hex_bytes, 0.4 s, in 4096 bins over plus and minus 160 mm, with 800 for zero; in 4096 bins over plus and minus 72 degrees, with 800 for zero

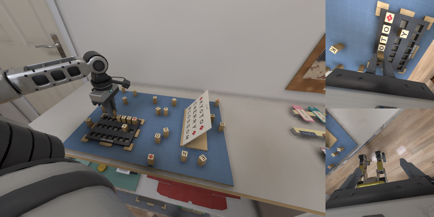R 286 167 11, 0 100 0, 80 0 -60, 110. L -215 357 402, 0 100 0, -22 0 -98, 17. Base. Head 37 40. Camera 431, 0 65 76, 100 0 0

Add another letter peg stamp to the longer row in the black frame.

8008008008008008000007FA7FC862800800800FFF800800800800800
